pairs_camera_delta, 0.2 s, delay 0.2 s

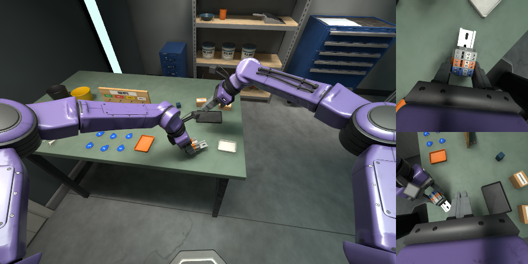R 34 -101 647, -62 44 65, 20 -72 67, 3. L -36 62 664, 31 55 78, 39 67 -63, 48. Camera 578, 0 -68 -73

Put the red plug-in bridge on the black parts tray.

R: position x=+20 y=-25 z=+85 rotation rx=+0.4 ry=+14.0 rz=+14.5 grip=-3 | L: position x=+1 y=+18 z=+19 rotation rx=-0.3 ry=-2.1 rz=+0.1 grip=-10
